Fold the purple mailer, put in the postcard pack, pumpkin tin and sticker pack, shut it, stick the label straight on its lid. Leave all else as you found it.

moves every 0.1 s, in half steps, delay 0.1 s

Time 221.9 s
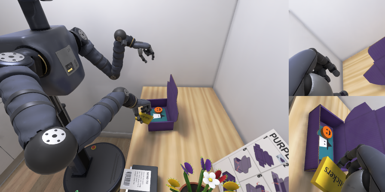C535 R494629383526595485550500586033t514513624i515577625m506545563r490543556l478542551e447566294 L504580464534594502406534496019t515477625i515430625m506457574r490460566l478461560e437614487

R526512530500484500500
R547520551500474500500
R558524562500470500500
R557524564500470500500
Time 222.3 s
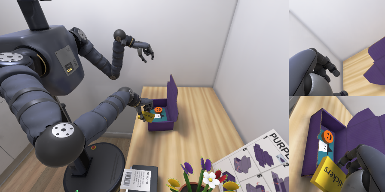C535 R499631389528595487541500591033t515513624i515577625m506545563r490543556l478542551e452566299 L504580463535594502406535496019t515477625i515430625m506457574r490460566l478461560e437614487

R554522563499470498500
R554522561501468497500
R555524559502468499500
R550520552500472500500
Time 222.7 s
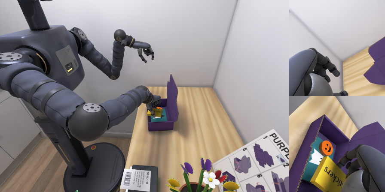C535 R511637402530595494519500598033t515513624i515577625m506545563r490543556l478542551e463564313 L504580464535594502406535496019t515477625i515430625m506457574r490460566l478461560e437614487

R529510531e519498542
R509502509e506496513
R499500498502500499500e499498498
hold
